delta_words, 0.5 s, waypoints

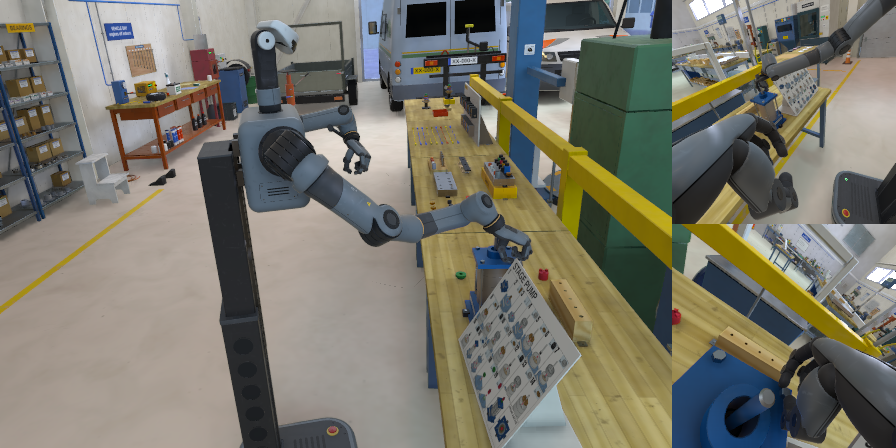R 494 714 1338, 7 100 -2, 97 -7 -23, 0, tips 9 34 107, 25 55 109, 6 44 66, -13 41 58. L 27 541 1788, -29 90 -32, -75 0 66, 10, tips 18 -28 108, 26 -65 109, 6 -44 74, -13 -40 67. Base. Camera 933, -3 38 92, 100 7 0

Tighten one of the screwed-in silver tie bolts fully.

R left 2 up 4 near 3 cw 1t500499500i500501500m500500499r500501499 L left 1 up 1 near 2 tipaway 0t500500500i501500500m500500500r500500500 B500500500
